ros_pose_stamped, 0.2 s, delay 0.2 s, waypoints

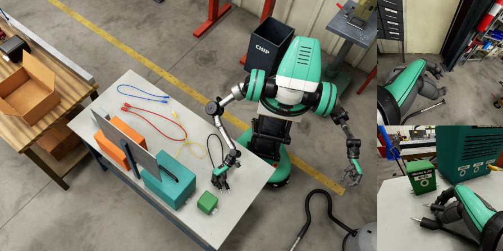R 578 -283 25, 62 18 -77, 41 -91 11, 15, tips 14 31 124, 25 60 126, 6 62 125, -9 41 58, -22 41 52. L 446 403 194, 71 -41 -57, -51 -86 0, 28, tips 15 -26 124, 24 -68 125, 6 -69 126, -10 -40 66, -21 -39 60. Base. Camera 1249 -289 1936, -47 -13 -87, -25 97 -1
right_pose: {position: {x: 0.5778, y: -0.2833, z: 0.0254}, orientation: {x: -0.915, y: -0.216, z: -0.341, w: 0.020}}
right_gripper: {position: 0.0146}
right_thumb: {thumb_x: 0.0136, thumb_y: 0.0311, thumb_z: 0.1242}
right_index: {index_x: 0.0245, index_y: 0.0599, index_z: 0.1259}
right_middle: {middle_x: 0.0063, middle_y: 0.0616, middle_z: 0.1250}
right_ring: {ring_x: -0.0095, ring_y: 0.0407, ring_z: 0.0576}
right_little: {little_x: -0.0216, little_y: 0.0410, little_z: 0.0521}
left_pose: {position: {x: 0.4455, y: 0.4027, z: 0.1943}, orientation: {x: 0.854, y: -0.233, z: 0.448, w: 0.120}}
left_gripper: {position: 0.0279}
left_thumb: {thumb_x: 0.0146, thumb_y: -0.0256, thumb_z: 0.1241}
left_index: {index_x: 0.0239, index_y: -0.0684, index_z: 0.1251}
left_middle: {middle_x: 0.0060, middle_y: -0.0686, middle_z: 0.1255}
left_ring: {ring_x: -0.0100, ring_y: -0.0400, ring_z: 0.0659}
left_little: {little_x: -0.0210, little_y: -0.0392, little_z: 0.0598}
base: {forward: 0.0000, left: 0.0000, turn_left: 0.000}

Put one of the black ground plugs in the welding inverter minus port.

right_pose: {position: {x: 0.5449, y: -0.3018, z: 0.0747}, orientation: {x: -0.923, y: -0.134, z: -0.355, w: 0.063}}
right_gripper: {position: 0.0004}
right_thumb: {thumb_x: 0.0165, thumb_y: 0.0467, thumb_z: 0.1200}
right_index: {index_x: 0.0226, index_y: 0.0512, index_z: 0.1230}
right_middle: {middle_x: 0.0062, middle_y: 0.0531, middle_z: 0.1221}
right_ring: {ring_x: -0.0099, ring_y: 0.0424, ring_z: 0.0560}
right_little: {little_x: -0.0215, little_y: 0.0419, little_z: 0.0504}
left_pose: {position: {x: 0.4448, y: 0.4028, z: 0.1942}, orientation: {x: 0.854, y: -0.233, z: 0.449, w: 0.120}}
left_gripper: {position: 0.0286}
left_index: {index_x: 0.0239, index_y: -0.0683, index_z: 0.1251}
left_ring: {ring_x: -0.0100, ring_y: -0.0400, ring_z: 0.0660}
left_little: {little_x: -0.0214, little_y: -0.0396, little_z: 0.0591}
base: {forward: 0.0000, left: 0.0002, turn_left: 0.000}
